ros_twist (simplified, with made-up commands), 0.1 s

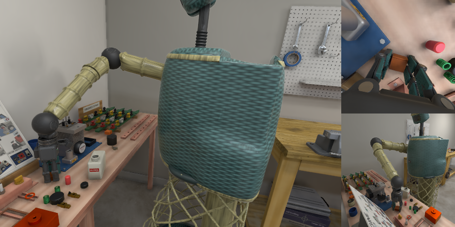R 538 333 20, 1 -1 -100, -74 68 -1, 41. Base. Camera -152 749 529, 36 -88 -29, -91 -40 7

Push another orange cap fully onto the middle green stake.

twist: {linear: {x: 0.000, y: 0.000, z: 0.000}, angular: {x: 0.00, y: 0.00, z: 0.00}}
gripper: {position: 0.020}
cmd_vel: {linear: {x: 0.000, y: 0.000}, angular: {z: 0.00}}
